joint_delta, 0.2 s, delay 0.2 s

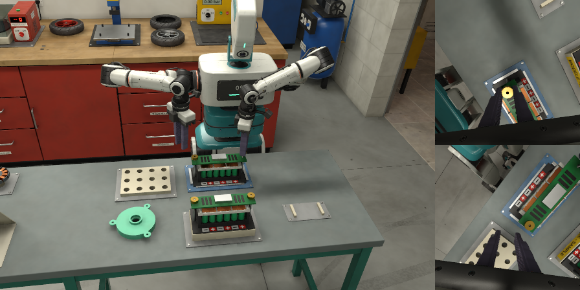R joints 134 67 -112 132 -65 94 121, 309 -265 159, 0 0 -100, 86 51 0, 33. L joints 131 7 -113 106 128 -67 151, 344 -15 133, 0 0 -100, 93 -36 0, 24. Torso joints 337. Base. Camera 1621 -345 1094, -80 14 -58, 14 99 4

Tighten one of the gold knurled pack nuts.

L496492481506494525501492 B500500500
